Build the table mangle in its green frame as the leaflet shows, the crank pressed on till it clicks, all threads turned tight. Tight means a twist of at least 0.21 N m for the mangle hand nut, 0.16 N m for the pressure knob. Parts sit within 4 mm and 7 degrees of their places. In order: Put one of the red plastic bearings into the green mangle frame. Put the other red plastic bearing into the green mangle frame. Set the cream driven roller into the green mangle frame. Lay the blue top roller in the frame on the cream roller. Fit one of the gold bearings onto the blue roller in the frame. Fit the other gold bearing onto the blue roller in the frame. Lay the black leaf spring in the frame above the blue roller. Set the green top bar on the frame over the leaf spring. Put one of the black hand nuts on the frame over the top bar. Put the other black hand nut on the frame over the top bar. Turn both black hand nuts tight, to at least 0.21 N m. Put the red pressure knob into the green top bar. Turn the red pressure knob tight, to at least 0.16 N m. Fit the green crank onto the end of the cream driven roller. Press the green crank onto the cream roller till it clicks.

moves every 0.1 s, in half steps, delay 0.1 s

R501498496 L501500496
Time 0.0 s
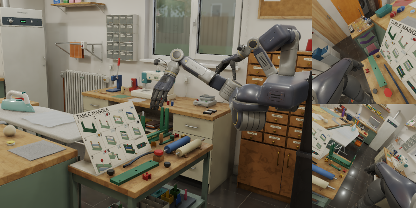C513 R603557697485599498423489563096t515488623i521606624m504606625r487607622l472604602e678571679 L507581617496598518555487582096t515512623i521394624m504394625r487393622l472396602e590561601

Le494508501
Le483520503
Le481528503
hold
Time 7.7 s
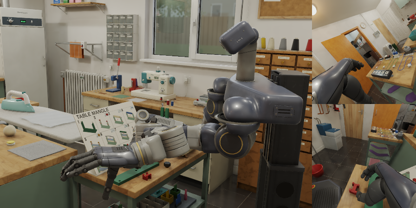C513 R489644581537587466433500425038t515520624i524574625m506573625r490540566l479539560e559624623 L460590425443581486579559519096t515512623i521394624m504394625r487393622l472396602e497585504

hold
R509518493
R516536488
R519540485
R517534484502500500500
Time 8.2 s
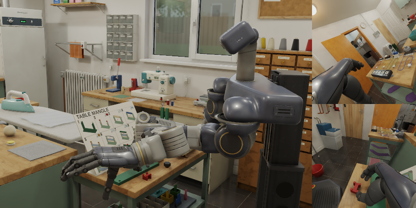C513 R491648580537586466433500425038t515520624i524574625m506573625r490540566l479539560e561626621 L460590425443581486579559519096t515512623i521394624m504394625r487393622l472396602e497585504

R514532486
R512526488
R509514493
hold
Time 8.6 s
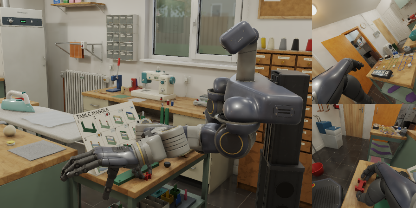C513 R494655577537587467433500425038t515520624i524574625m506573625r490540566l479539560e565630618 L460590425443581486579559519096t515512623i521394624m504394625r487393622l472396602e497585504

hold
R502502498t500504500i500496500m500497501
Rt500505500m500496501
Ri500495500
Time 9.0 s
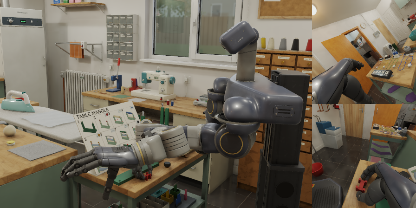C513 R494656577537587467433500426035t515522624i524572625m506572625r490540566l479539560e565631617 L460590425443581486579559519096t515512623i521394624m504394625r487393622l472396602e497585504

R504502501t500504500i500495500m500495500
Rt500503500m500495500
Ri500499500m500498500
Rt500508498i499497499m500498499r500501498l500500498
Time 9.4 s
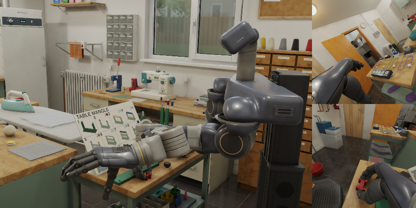C513 R494656577537587467433500425028t515525624i524568626m507569625r490540566l478539560e565631617 L460590425443581486579559519096t515512623i521394624m504394625r487393622l472396602e497585504

Rt501512497i499495498m500496498r500500497l501500497
R504498503e498492510
R505472509500504498500t501511498i499493499m499494499r500500497l501501497
R507444519500510500500t501509498i500494499m499495499r500500497
R514442539500522500500t501507498i500495499m500496499l500500498
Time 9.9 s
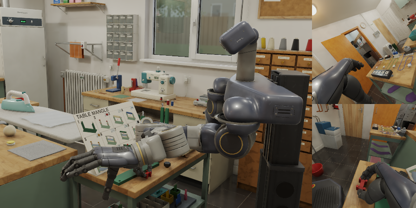C513 R494652578537587466432500427026t515527624i523568625m506568625r490540562l479540556e565629619 L460590425443581486579559519096t515512623i521394624m504394625r487393622l472396602e497585504

R519454558500534500500r500500497l500500498
R522464566500538500500m500497499l500500498
R522470568500538500500r500501497l500501498e547500499
R522474568500538500500
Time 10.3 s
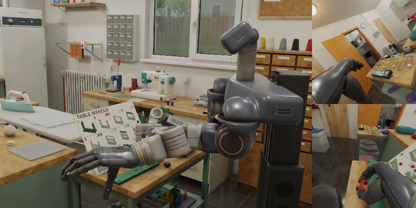C513 R498642591527587458416500446027t515526624i524567625m507568625r490540559l479540554e573629619 L460590425443581486579559519096t515512623i521394624m504394625r487393622l472396602e497585504

R522476566500538500500r500501498l500501498
R520476564500536500500
R520476564500536498500
R522476564500538498500r499501499l500501499
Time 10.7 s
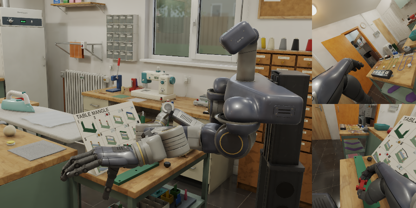C513 R501637605514587452404500472027t515526624i524567625m506568625r490541557l478541551e582630618 L460590425443581486579559519096t515512623i521394624m504394625r487393622l472396602e497585504

R522476564500538500500e531494497
R522474564500538500500
R522474564502538500500r500502499
R522476564502536500500e505506491
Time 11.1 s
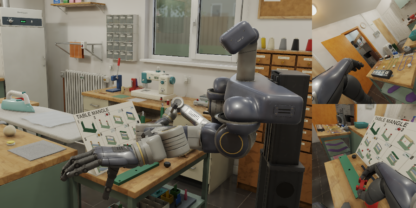C513 R505632620500587450400500501027t515526624i524567625m506568625r490542556l478542551e589629617 L460590425443581486579559519096t515512623i521394624m504394625r487393622l472396602e497585504

R522476564500536500500e490514488
R521476562500538500500e487512490
R521476562500538500500e489508494
R523474562502538500500e488504498
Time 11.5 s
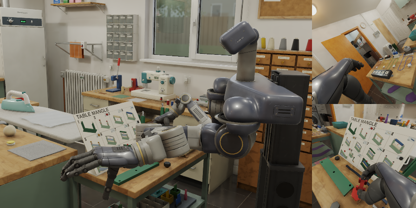C513 R509627634486587452404500529027t515526624i524567625m506568625r490543555l478542551e589631614 L460590425443581486579559519096t515512623i521394624m504394625r487393622l472396602e497585504

R523474562502538500500e493498505
R523476562500536500500e491496507
R522476564500538500500e491496509
R521476562500538500500e496492512 Le500492502
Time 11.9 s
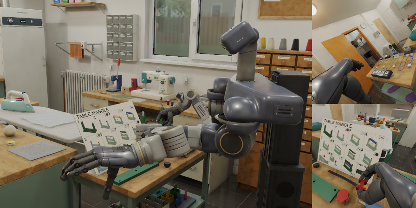C513 R513622649473586458416500555027t515526624i524567625m506568625r490543555l478542551e587631615 L460590425443581486579559519096t515512623i521394624m504394625r487393622l472396602e497585504

R521474560502538500500e492492513
R523474562502538500500e486492512
R521474562500538500500t501509498e490490515
R519476560500538500500
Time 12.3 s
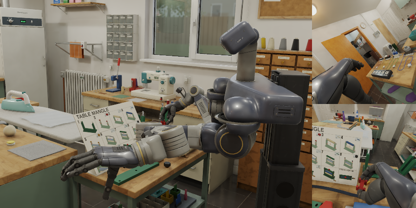C513 R517616663462587468435500576027t515526624i524567625m506568625r490543555l478542551e585630617 L460590425443581486579559519096t515512623i521394624m504394625r487393622l472396602e497584505

R521476560500538498500
R521474560502538500500
R521474560502538500500
R519476562500538500500
